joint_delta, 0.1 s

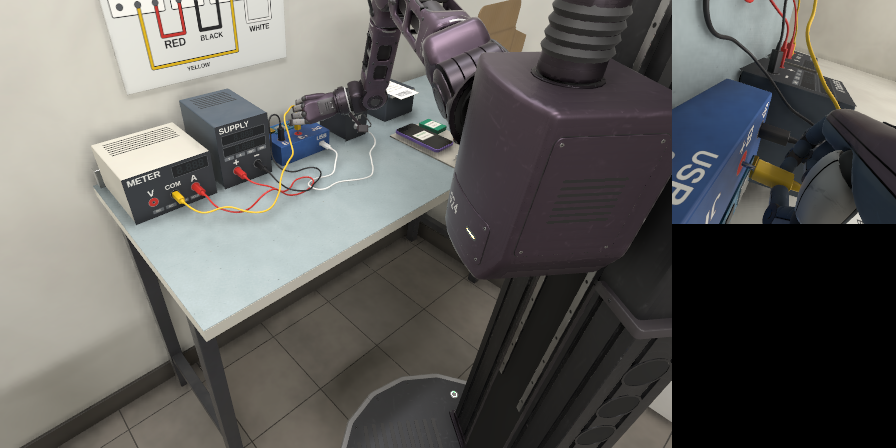R joints 158 68 113 93 95 72 -50, 312 -592 864, 69 -58 -44, 69 72 12, 3, tips 14 27 90, 15 48 92, 6 38 52, -9 36 47, -18 35 42. Torso joints 595. Base. Camera 329 396 1322, -10 -78 -62, -99 11 2

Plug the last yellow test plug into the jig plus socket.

R500501500499500499500497t502509496i502491495m500500501r500499500l500500500 B500500500
